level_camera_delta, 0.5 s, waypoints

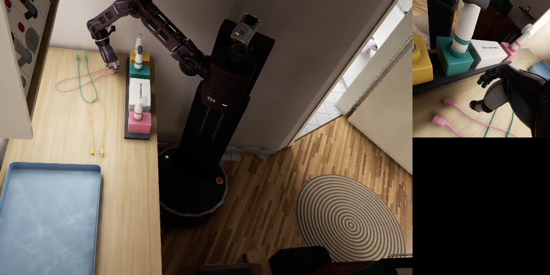R -160 1201 1301, 8 99 14, 64 6 -77, 38, tips 13 14 104, 20 64 105, 5 65 105, -9 34 55, -18 33 50. Base. Camera 1290, 19 77 61, 97 -24 0

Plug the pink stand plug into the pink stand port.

R512525544511495496499t500500500i500501500m500500500r500500500l501500500 B500500500
